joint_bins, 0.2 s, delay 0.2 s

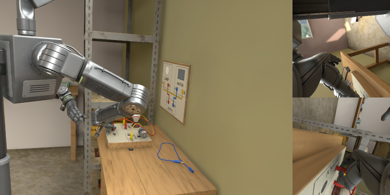R joints 64 30 -117 109 -24 -55 36, 476 -15 49, 83 -14 -54, 17 99 0, 0, tips 11 30 89, 15 48 92, 6 37 53, -8 36 47, -18 35 43. L joints 15 56 -52 130 91 -40 -122, 309 41 113, 52 -63 -58, 77 64 0, 81, tips 13 10 103, 18 -89 104, 3 -90 105, -11 -90 102, -24 -88 86. Torso joints 774. Base. Camera -267 -942 492, 71 67 -21, 69 -72 7

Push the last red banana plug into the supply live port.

128 128 128 128 128 128 128 0 127 128 128 128 128 128 128 128 128 128 128 128 128 128 128 128 128 128 128 128 128 128 255 128 128 128 128 128 128 128 128 128 128 128 128 128 128 128 128 128 128 128
